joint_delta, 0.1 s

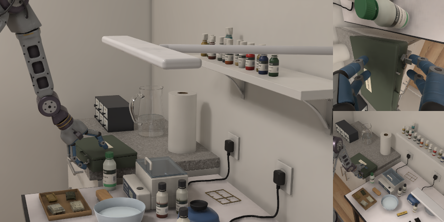R joints -33 36 128 -145 23 -15, 789 262 50, 59 12 -80, -78 -16 -60, 83, tips 18 -49 147, 18 50 147, -18 49 147, -18 -49 147. Torso joints 404. Base. Camera 461 -1559 611, 31 93 -21, 95 -31 0

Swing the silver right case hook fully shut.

R496484499530487472498t500500500i500498500m500500500r500500500 B500500500
